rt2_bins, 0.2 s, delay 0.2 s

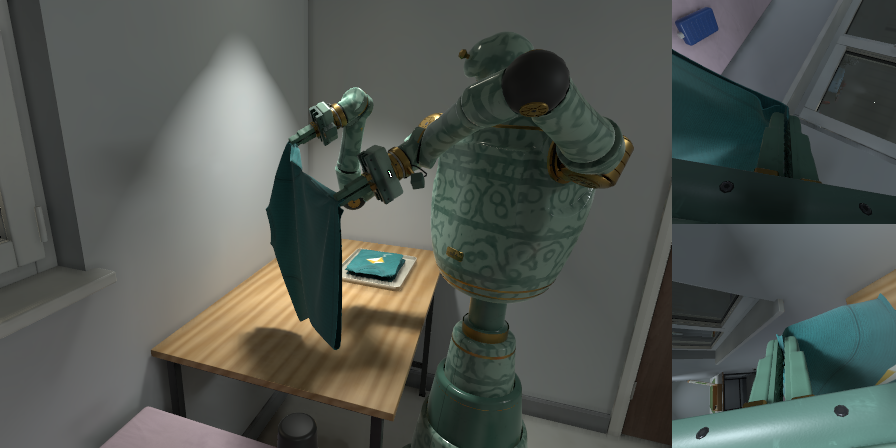R 444 -340 573, 87 -10 -47, -46 -49 -74, 4. L 483 20 498, 88 -10 -46, 46 -5 89, 3. Base. Camera 871 763 704, -43 -85 -30, -89 45 2

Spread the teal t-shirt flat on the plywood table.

0 128 128 128 128 128 128 241 128 128 128 128 128 128 254 129 133 119
